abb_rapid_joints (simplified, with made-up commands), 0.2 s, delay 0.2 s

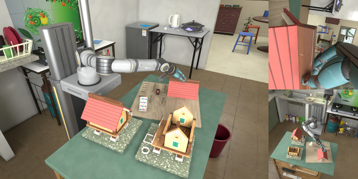R joints 29 80 80 92 -71 20 -72, 572 301 141, 71 26 -65, -33 94 2, 7, tips 13 29 105, 18 48 107, 4 49 107. Torso joints 582. Base. Camera 813 -649 641, -46 72 -52, 84 54 -1
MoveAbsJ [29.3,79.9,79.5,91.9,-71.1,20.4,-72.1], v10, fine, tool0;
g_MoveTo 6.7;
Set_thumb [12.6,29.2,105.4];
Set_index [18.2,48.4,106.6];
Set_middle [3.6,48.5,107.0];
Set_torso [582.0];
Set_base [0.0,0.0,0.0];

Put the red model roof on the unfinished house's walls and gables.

MoveAbsJ [35.7,51.4,64.1,106.8,-67.1,-8.8,-51.0], v600, fine, tool0;
g_MoveTo 0.0;
Set_thumb [11.9,43.4,100.5];
Set_index [17.5,41.0,104.1];
Set_middle [3.2,41.8,103.5];
Set_base [-0.1,-0.1,0.0];
